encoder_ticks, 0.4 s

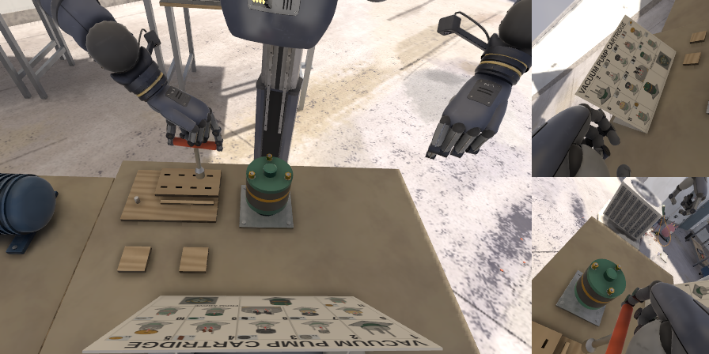R joints 96 43 -109 106 117 -46 -49, 452 -79 1075, 1 0 -100, -13 99 0, 60, tips 15 -5 125, 15 96 125, 6 45 63, -10 42 56, -22 42 51. L joints 39 102 -44 126 94 -44 3, 418 370 1150, 1 0 -100, -91 42 -1, 15, tips 17 -26 106, 17 -68 108, 7 -44 74, -10 -40 66, -21 -39 59. Torso joints 836. Base. Camera 865 143 1490, -65 -11 -75, -23 97 6
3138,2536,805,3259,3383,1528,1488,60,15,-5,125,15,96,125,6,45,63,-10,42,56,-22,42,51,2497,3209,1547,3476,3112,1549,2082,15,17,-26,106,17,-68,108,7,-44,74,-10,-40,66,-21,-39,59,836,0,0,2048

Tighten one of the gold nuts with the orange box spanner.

3104,2399,893,3156,3468,1357,1286,45,16,7,126,15,85,127,6,45,63,-11,42,57,-21,41,52,2492,3210,1545,3476,3110,1554,2082,15,17,-26,107,17,-68,108,7,-44,74,-10,-40,66,-21,-39,59,839,0,0,2048
